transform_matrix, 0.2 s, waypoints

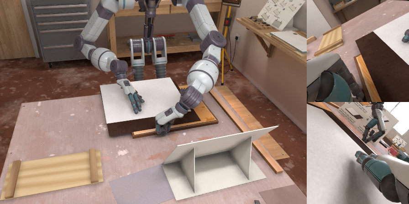R 484 -246 745, 22 -8 -97, 95 25 20, 32, tips 72 128 92, 36 174 123, 8 186 130. L 794 -122 787, -9 -1 -100, -9 100 0, 0, tips 19 -48 152, 27 -64 155, 9 -54 85. Base. Camera 1754 -423 1678, -79 20 -57, 24 97 2
right matrix: -0.226 0.949 0.221 0.484 0.966 0.248 -0.077 -0.246 -0.128 0.196 -0.972 0.745; gripper: 0.032; thumb: 0.072 0.128 0.092; index: 0.036 0.174 0.123; middle: 0.008 0.186 0.130
left matrix: -0.992 -0.088 -0.094 0.794 -0.088 0.996 -0.006 -0.122 0.095 0.002 -0.996 0.787; gripper: 0.000; thumb: 0.019 -0.048 0.152; index: 0.027 -0.064 0.155; middle: 0.009 -0.054 0.085
base: 0.000 0.000 0.000

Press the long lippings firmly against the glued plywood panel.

right matrix: -0.233 0.959 0.162 0.482 0.964 0.249 -0.092 -0.247 -0.129 0.135 -0.983 0.751; gripper: 0.024; index: 0.034 0.168 0.129; middle: 0.012 0.176 0.138
left matrix: -0.996 -0.070 -0.061 0.799 -0.069 0.997 -0.021 -0.091 0.063 -0.017 -0.998 0.792; gripper: 0.001; thumb: 0.021 -0.050 0.151; middle: 0.009 -0.055 0.085
